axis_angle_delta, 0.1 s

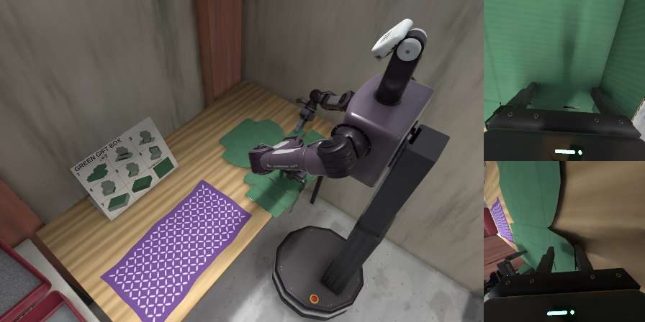R 471 -341 816, 1 70 -72, -1 -72 -70, 40. L 303 -21 797, 6 0 -100, -100 0 -6, 109. Base. Camera -83 854 2073, 40 -50 -77, -77 -64 1

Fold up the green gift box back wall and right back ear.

right position: 0.0 0.0 0.0; gripper: 4.0
left position: -0.1 0.1 -0.8; rotation: 0.08 1.00 0.00 2.2; gripper: 11.0
base: 0.0 0.0 0.0
